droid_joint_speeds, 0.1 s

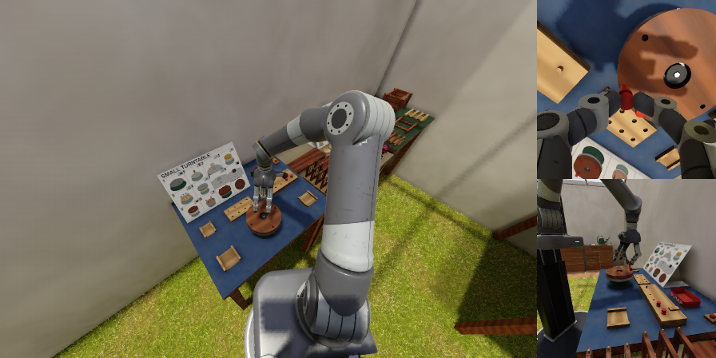R joints 16 38 37 108 -43 54 -145, 555 120 976, -4 1 -100, -97 23 4, 9, tips 0 -17 175, 30 99 175, 0 16 177, -30 99 175. Torso joints 836. Base. Camera 18 150 1703, 66 -6 -75, -9 -100 0

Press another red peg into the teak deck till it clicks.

[-0.14, -0.26, 0.14, 0.46, 0.08, -0.21, 0.34, 1.00, 0.000, 0.000, 0.000, 0.000, 0.000, 0.000, 0.000, 0.000, 0.000, 0.000, 0.000, 0.000, 0.000, 0.000, 0.000, 0.00]
